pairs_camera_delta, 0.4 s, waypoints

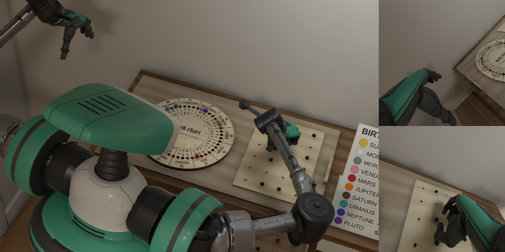R 266 60 1880, -6 68 73, 71 -49 52, 11, tips 17 28 107, 17 66 108, 7 43 74, -10 40 66, -21 39 59. L -320 -232 1768, -6 69 72, -53 59 -61, 96, tips 15 12 123, 21 -106 124, 4 -106 125, -13 -107 122, -28 -104 102. Base. Camera 1414, 5 -69 -72

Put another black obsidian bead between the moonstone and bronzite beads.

R: position x=-2 y=+10 z=+13 rotation rx=+0.0 ry=-0.1 rz=-0.1 grip=+1 thumb thumb_x=+0 thumb_y=+1 thumb_z=+0 index index_x=+0 index_y=-1 index_z=-1 middle middle_x=+0 middle_y=+0 middle_z=+0 ring ring_x=+0 ring_y=+0 ring_z=+0 little little_x=+0 little_y=+0 little_z=+0 | base forward=+0 left=+0 turn_left=+0.0
